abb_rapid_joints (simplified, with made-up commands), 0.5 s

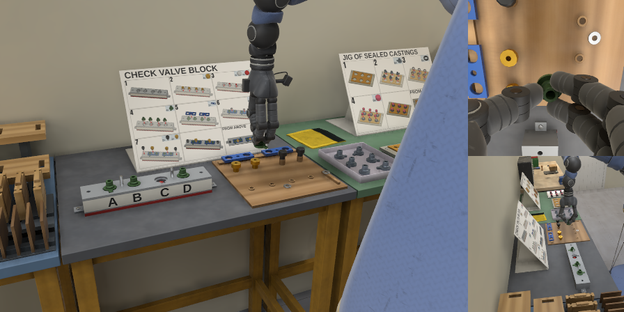R joints 124 41 -121 124 -70 16 16, 635 -213 133, 1 0 -100, -89 45 -1, 4, tips 0 -14 176, 15 13 178, -15 12 178. Torso joints 639. Camera -52 579 520, 65 -65 -39, -71 -70 0
MoveAbsJ [124.0,41.2,-120.6,124.2,-70.4,15.9,15.7], v10, fine, tool0;
g_MoveTo 4.0;
Set_thumb [0.0,-13.9,176.2];
Set_index [15.2,13.4,177.9];
Set_middle [-15.2,11.8,177.6];
Set_torso [639.1];

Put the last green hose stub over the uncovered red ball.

MoveAbsJ [125.5,32.0,-115.6,116.2,-72.5,23.6,24.5], v300, fine, tool0;
g_MoveTo 0.0;
Set_thumb [0.0,-10.2,175.1];
Set_index [15.2,9.4,176.9];
Set_middle [-15.2,9.0,176.7];
